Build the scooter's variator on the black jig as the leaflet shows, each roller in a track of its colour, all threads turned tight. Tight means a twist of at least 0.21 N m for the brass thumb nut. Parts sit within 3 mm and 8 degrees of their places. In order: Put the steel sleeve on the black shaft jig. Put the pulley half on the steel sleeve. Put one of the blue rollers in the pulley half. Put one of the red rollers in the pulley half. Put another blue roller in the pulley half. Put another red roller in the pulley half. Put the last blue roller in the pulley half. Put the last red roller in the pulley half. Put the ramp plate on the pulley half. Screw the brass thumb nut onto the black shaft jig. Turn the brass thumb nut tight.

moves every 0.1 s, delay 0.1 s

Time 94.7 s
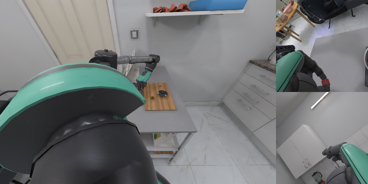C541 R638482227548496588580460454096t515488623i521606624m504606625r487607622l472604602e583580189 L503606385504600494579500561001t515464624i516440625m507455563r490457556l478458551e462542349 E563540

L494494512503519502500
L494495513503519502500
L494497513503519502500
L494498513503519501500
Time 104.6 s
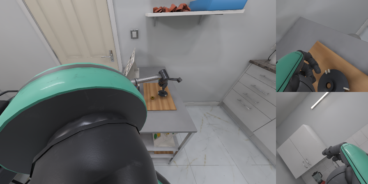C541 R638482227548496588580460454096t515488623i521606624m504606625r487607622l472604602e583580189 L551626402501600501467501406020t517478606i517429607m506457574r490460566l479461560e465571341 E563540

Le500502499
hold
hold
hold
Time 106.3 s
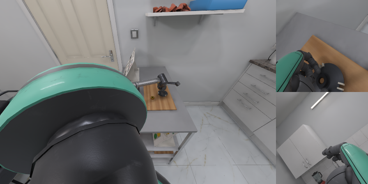C541 R638482227548496588580460454096t515488623i521606624m504606625r487607622l472604602e584579189 L550633402500600500467500406020t517478606i517429607m506457574r490460566l479461560e466574339 E563540

L500499500i500499501
hold
hold
hold
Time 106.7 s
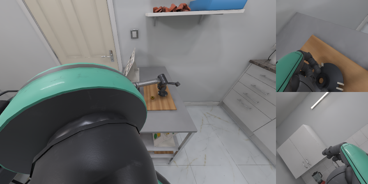C541 R638482227548496588580460454096t515488623i521606624m504606625r487607622l472604602e584579189 L550634402500600500467500406020t517478606i517429607m506457574r490460566l479461560e467574339 E563540

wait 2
Lt500497500i500503500
Lt500495500i500505500
hold
Li501505500
Li501505500
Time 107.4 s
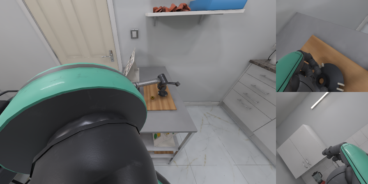C541 R638482227548496588580460454096t515488623i521606624m504606625r487607622l472604602e584579189 L550634402500600500467500406014t517474606i517432608m506457574r490460566l479461560e467574339 E563540

L500501499t500503500
L500502499t500501500i500500499
Lt500498499i500501499m500500498r500500498l500500498
L500502500t500495498i500503498m500500497r500500497l501500497
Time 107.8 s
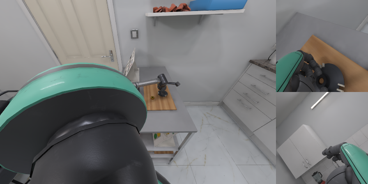C541 R638482227548496588580460454096t515488623i521606624m504606625r487607622l472604602e584579189 L550634402500600500467500406014t517475606i518436607m506457574r490460566l479461560e466574339 E563540

L500502500t501495498i501504499m500500497
Lt501495499i501505499m500500497r500500497l501499497
Lm500500497r500500497
Li500506499m500500497l500500498
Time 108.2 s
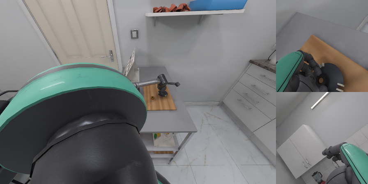C541 R638482227548496588580460454096t515488623i521606624m504606625r487607622l472604602e584579189 L550634402500600500467500406011t517472606i518436606m506457571r491460563l479460557e467575339 E563540

Lm500500497r500500497l500500498
hold
Lm500500497r499500497l500499498
hold
